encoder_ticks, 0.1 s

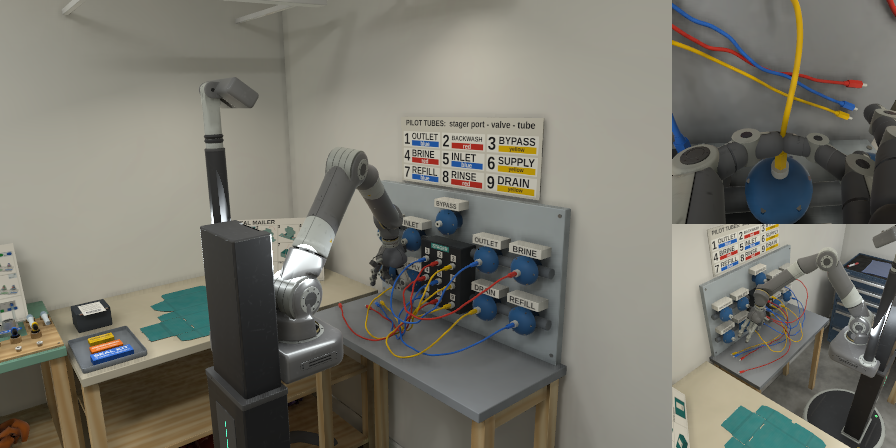R joints -11 31 15 100 -23 44 -70, 626 238 125, 19 9 -98, 0 100 10, 0, tips 0 -12 157, 30 95 176, 0 6 159, -30 95 176. Torso joints 721. Base. Camera -611 -1155 810, 56 80 -23, 81 -58 -4
1924,2404,2217,3183,1789,2553,1252,0,0,-12,157,30,95,176,0,6,159,-30,95,176,721,0,0,2048

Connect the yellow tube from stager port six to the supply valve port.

1925,2400,2218,3186,1790,2554,1251,0,0,-16,157,30,118,163,0,12,158,-30,115,165,721,0,0,2048
